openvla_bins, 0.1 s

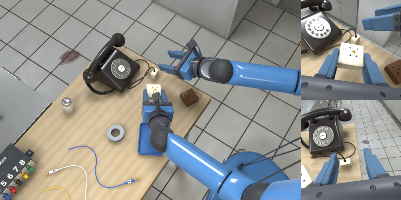R 59 -138 1187, -73 -22 64, 54 -76 36, 54. L 12 -19 1152, -10 -60 80, 99 2 14, 50. Camera 1104, -3 -44 -90

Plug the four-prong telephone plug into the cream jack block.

126 135 131 128 127 127 146 121 131 123 131 121 129 108
